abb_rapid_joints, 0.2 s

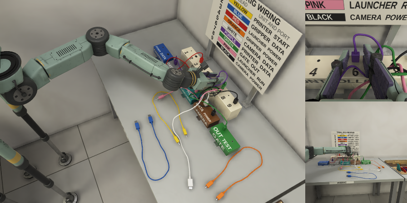R joints -29 89 94 85 -25 -63 98, 1010 -112 117, 91 9 -41, 10 -99 0, 30. Torso joints 593. Base. Camera 523 -655 896, 19 54 -82, 94 -33 0
MoveAbsJ [-28.9,89.5,94.2,85.0,-24.9,-62.8,97.9], vmax, fine, tool0;
g_MoveTo 29.9;
Set_torso [592.6];
Set_base [0.0,0.0,0.0];

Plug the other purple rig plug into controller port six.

MoveAbsJ [-30.2,93.5,90.4,88.1,-38.2,-67.9,104.4], vmax, fine, tool0;
